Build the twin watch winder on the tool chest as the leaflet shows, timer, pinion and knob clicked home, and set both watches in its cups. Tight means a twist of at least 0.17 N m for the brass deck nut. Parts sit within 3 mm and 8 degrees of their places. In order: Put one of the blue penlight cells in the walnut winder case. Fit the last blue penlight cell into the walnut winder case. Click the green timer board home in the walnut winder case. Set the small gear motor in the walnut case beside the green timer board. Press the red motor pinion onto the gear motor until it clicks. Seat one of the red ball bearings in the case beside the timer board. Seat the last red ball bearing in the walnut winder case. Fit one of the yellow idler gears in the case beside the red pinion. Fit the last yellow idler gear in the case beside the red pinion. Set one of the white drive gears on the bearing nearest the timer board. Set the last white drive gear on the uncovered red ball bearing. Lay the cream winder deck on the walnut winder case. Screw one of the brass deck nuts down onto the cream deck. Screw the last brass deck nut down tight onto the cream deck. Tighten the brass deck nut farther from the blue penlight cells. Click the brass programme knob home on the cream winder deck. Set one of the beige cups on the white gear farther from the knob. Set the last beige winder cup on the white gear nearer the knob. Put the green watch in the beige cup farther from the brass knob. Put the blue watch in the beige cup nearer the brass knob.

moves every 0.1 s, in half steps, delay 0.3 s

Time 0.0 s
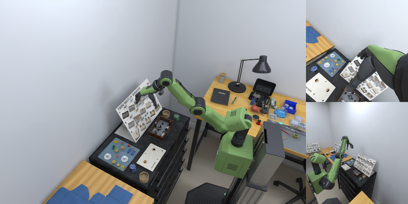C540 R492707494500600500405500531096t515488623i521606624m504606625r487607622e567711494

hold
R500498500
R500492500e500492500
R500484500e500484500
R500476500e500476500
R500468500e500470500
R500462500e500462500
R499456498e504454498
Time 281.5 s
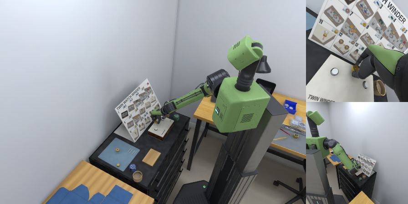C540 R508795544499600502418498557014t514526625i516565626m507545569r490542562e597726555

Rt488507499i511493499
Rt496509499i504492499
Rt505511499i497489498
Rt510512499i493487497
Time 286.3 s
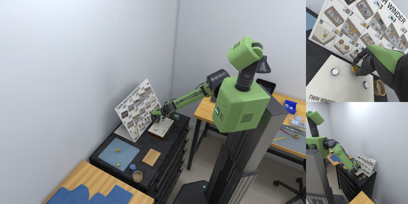C540 R508795544499600502418498557002t503534625i527557626m507545569r490542562e596726555

Rt512510497i493491496
Rt512511497
Ri496489496
Rt510513496
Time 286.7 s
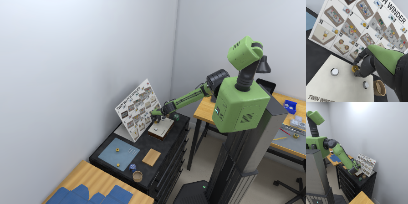C540 R508795544499600502418498557007t508530625i522560626m507545569r490542562e596726555

Rt504499499i497501499
Rt502497499i499504499
Rt500496500i499505500
Rt497498500i504503500
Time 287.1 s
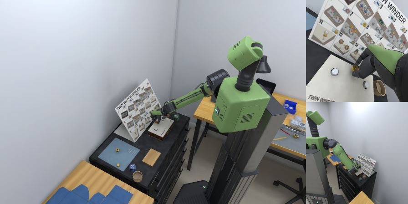C540 R509795544499600502418498557010t514528625i516562626m507545569r490542562e596726555

Rt491501500i509500500
R500500500t486505500i513495500
Rt487507500i512493500
Rt494508500i505492500
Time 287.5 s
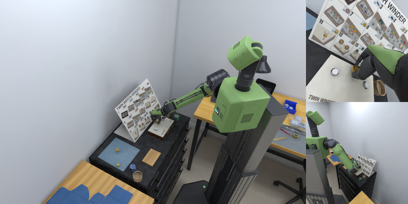C540 R508795544499600502418498557015t511525625i520566626m507545569r490542562e596726555

Rt504510499i498490498
Rt510513499i493488497
Rt512508499
hold
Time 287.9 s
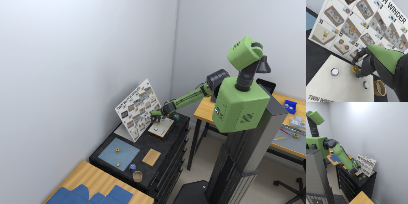C540 R508795544499600502418498557004t499532625i530559626m507545569r490542562e596727555

Ri495492497
Rt511508498
Rt512509498i494491496
Rt512510497i494491495
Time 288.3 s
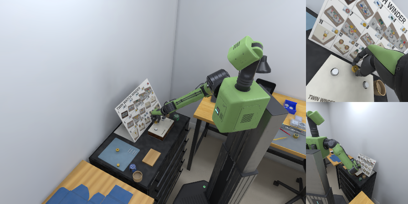C540 R508795544499600502418498557002t503533625i527557626m507545569r490542562e596726555

Rt512511497i494490496
Rt512512497i495489496
Rt510513496
Rt504500500i497501500
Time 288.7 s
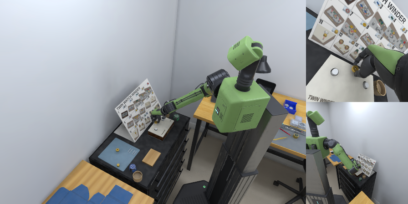C540 R508795544499600502418498557007t508530625i522560626m507545569r490542562e596726555

Rt502498500i498503500
Rt501496500i499505500
Rt499497499i501504499
Rt493499499i507501499
